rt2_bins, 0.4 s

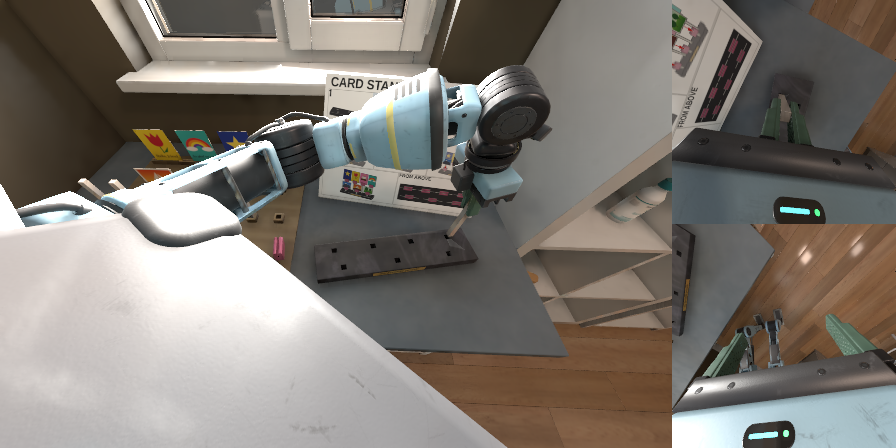R 375 -270 287, 1 1 -100, -1 -100 -1, 110. L 589 13 137, 18 -18 -97, -70 -71 0, 11. Base. Head 38 54. Camera 191 45 480, 46 36 -81, 61 -79 0

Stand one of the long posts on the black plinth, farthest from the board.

0 128 128 128 128 128 128 0 128 128 120 128 128 128 255 128 128 128 128 128
